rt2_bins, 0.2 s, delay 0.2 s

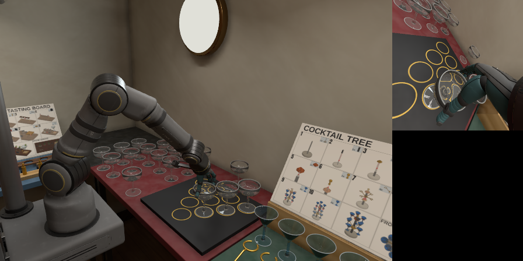R 493 -102 935, -1 -2 -100, 94 33 -1, 81, tips 12 -18 99, 18 94 102, 3 93 104. Base. Camera -96 -742 1447, 61 73 -31, 77 -64 2

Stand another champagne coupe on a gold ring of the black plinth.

0 127 133 143 130 126 128 0 128 128 128 128 127 129 128 128 128 128 128 128
